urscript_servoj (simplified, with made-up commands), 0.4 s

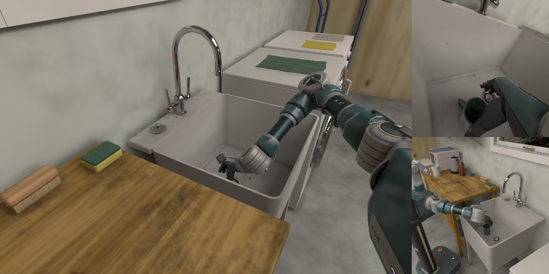R joints 89 81 -121 128 -151 80 -37, 422 -373 144, 28 7 -96, 27 -96 1, 96, tips 15 -12 123, 21 106 124, 4 106 126, -13 107 122, -28 102 104. Torso joints 505. Camera 383 300 812, 13 -81 -57, -99 -14 -2
servoj([1.5460, 1.4171, -2.1098, 2.2257, -2.6400, 1.4022, -0.6375])
rq_move(0)
set_thumb([0.015, -0.012, 0.123])
set_index([0.021, 0.106, 0.124])
set_middle([0.004, 0.106, 0.126])
set_ring([-0.013, 0.107, 0.122])
set_little([-0.028, 0.102, 0.104])
set_torso([0.505])

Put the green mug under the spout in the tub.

servoj([1.4178, 1.3240, -2.1488, 2.1280, -2.7390, 1.3319, -0.5003])
set_middle([0.004, 0.106, 0.125])
set_ring([-0.013, 0.106, 0.122])
set_little([-0.028, 0.104, 0.102])
